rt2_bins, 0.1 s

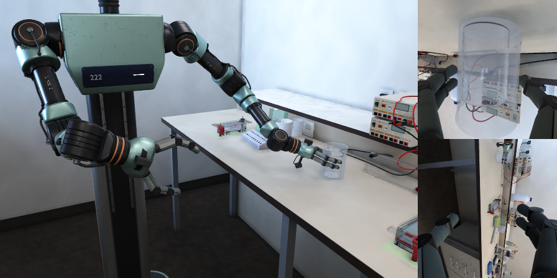R 570 45 1160, -3 89 -45, -6 44 89, 92, tips 0 -55 146, 12 54 147, -12 54 147. L 334 770 975, 45 83 -32, -88 47 1, 97, tips 0 59 145, 12 -54 147, -12 -55 146. Camera 1237 -207 1468, -86 41 -31, 43 90 -1

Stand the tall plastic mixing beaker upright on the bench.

0 128 128 128 128 128 128 68 128 128 128 128 128 128 128 128 128 126 125 130 128 128 128 14 128 128 128 128 128 128 128 128 128
